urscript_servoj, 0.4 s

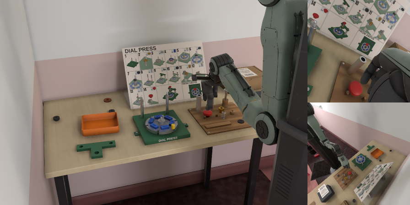R joints 11 -14 125 -11 -75 19, 477 -95 887, -1 2 -100, 86 -50 -2, 34, tips 21 17 140, 22 89 131, 8 52 90, -13 49 80. Torso joints 728. Base. Camera -510 768 1588, 76 -46 -47, -52 -85 -1
servoj([0.1985, -0.2472, 2.1737, -0.1892, -1.3109, 0.3247])
rq_move(180)
set_thumb([0.021, 0.017, 0.140])
set_index([0.022, 0.089, 0.131])
set_middle([0.008, 0.052, 0.090])
set_ring([-0.013, 0.049, 0.080])
set_torso([0.728])
set_base([0.000, 0.000, 0.0000])

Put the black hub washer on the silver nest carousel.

servoj([0.5435, -0.2351, 2.1448, 0.1670, -1.2729, -0.2542])
rq_move(200)
set_thumb([0.022, 0.026, 0.130])
set_index([0.022, 0.085, 0.129])
set_middle([0.008, 0.052, 0.089])
set_base([0.000, 0.000, -0.0001])
